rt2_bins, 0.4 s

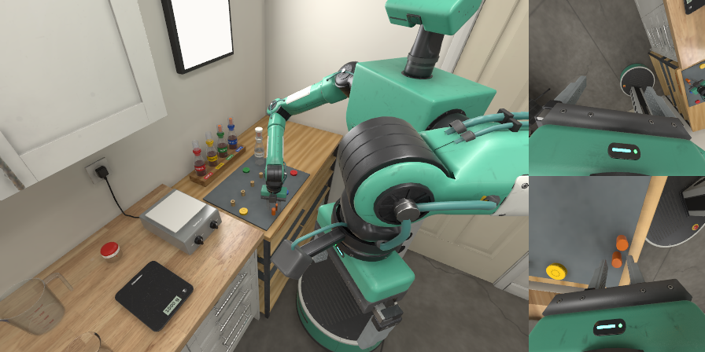R 402 -203 50, 0 0 -100, -89 46 0, 36. L 541 451 589, 0 0 -100, 0 -100 0, 110. Base. Camera 689 583 932, -23 -74 -64, -95 30 -1

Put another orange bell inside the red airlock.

0 128 128 128 128 128 128 254 128 128 128 128 128 128 0 128 128 128
